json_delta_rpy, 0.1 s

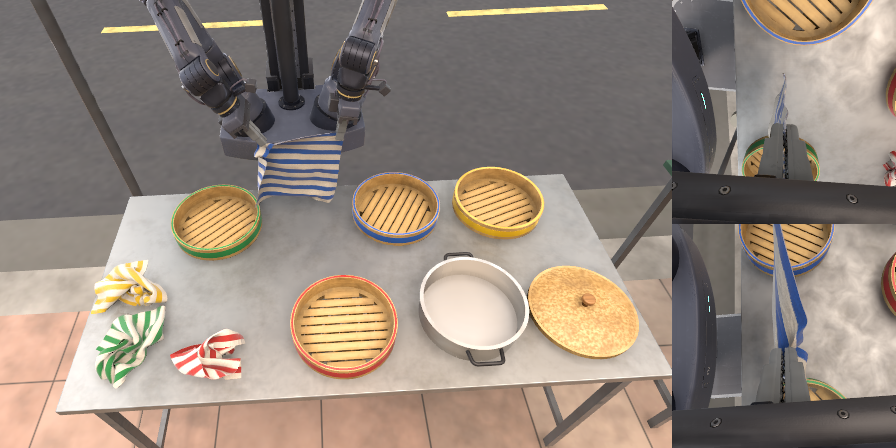R 334 -74 1051, 0 50 -87, 100 0 0, 2. L 334 134 1052, 0 -20 -98, 100 1 0, 2. Base. Camera 1286 64 1796, -65 4 -76, 8 100 -2

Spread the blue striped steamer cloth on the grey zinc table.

{"right": {"position": {"x": 15.3, "y": -0.1, "z": -2.1}, "rotation": {"roll": -0.9, "pitch": 0.4, "yaw": -1.0}, "grip": 0.00}, "left": {"position": {"x": 14.4, "y": 0.0, "z": -1.2}, "rotation": {"roll": 0.0, "pitch": 0.0, "yaw": -0.4}, "grip": 0.00}}
